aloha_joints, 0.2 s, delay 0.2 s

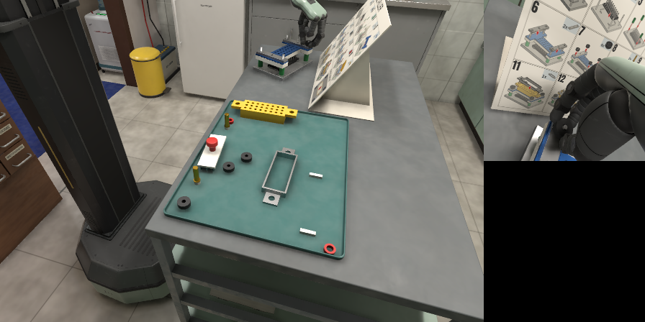R joints -56 44 49 -36 -85 80, 569 514 969, 1 1 -100, 92 -39 0, 11, tips 5 40 146, 33 66 149, 5 73 151, -13 52 67. Torso joints 768. Camera 704 -604 1370, -24 70 -68, 94 34 1
[-0.975, 0.770, 0.851, -0.634, -1.480, 1.392, 0.09, 0.005, 0.040, 0.146, 0.033, 0.066, 0.149, 0.005, 0.073, 0.151, -0.013, 0.052, 0.067, 0.768]

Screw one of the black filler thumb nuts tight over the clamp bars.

[-0.977, 0.784, 0.830, -0.639, -1.490, 1.408, 0.12, 0.005, 0.039, 0.146, 0.033, 0.067, 0.149, 0.005, 0.074, 0.151, -0.013, 0.052, 0.067, 0.768]
